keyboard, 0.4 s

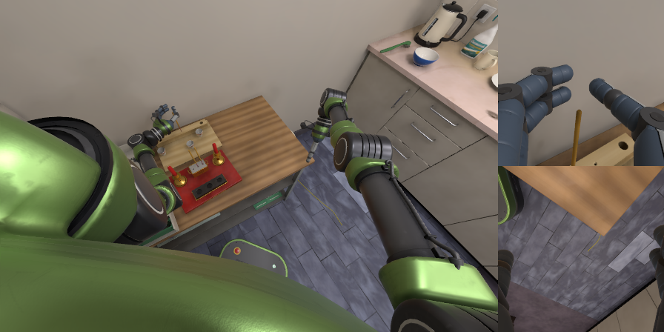R 297 742 496, 0 100 0, 35 0 94, 126, tips 0 -75 146, 12 74 147, -12 74 147. L -390 686 681, 4 4 100, 100 2 -4, 15, tips 0 16 146, 12 -16 147, -12 -16 147. Base. Camera 911, 0 88 47, 100 0 0

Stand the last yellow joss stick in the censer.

L> d1 f24
